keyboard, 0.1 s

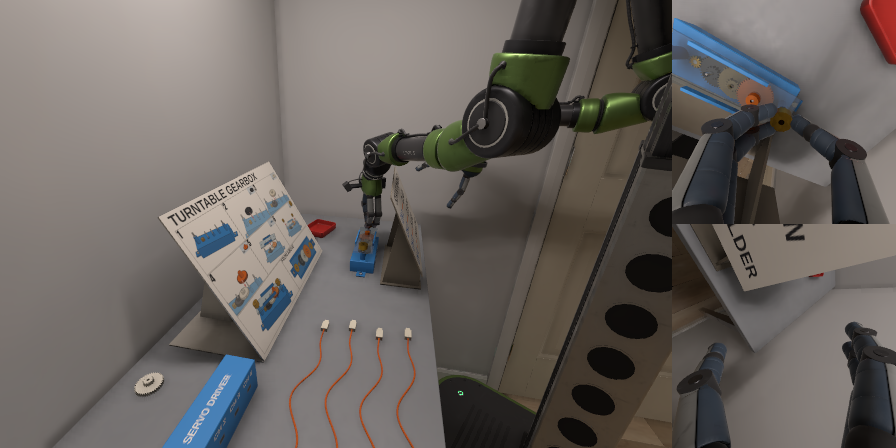R 311 261 921, -63 71 31, -63 -71 32, 126, tips 0 -75 146, 12 74 147, -12 74 147. L 103 356 856, 0 100 0, -21 0 98, 14, tips 0 15 144, 12 -16 146, -12 -16 146. Base. Camera 443, 0 39 92, 100 -1 0

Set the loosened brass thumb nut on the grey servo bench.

L> r2 x14
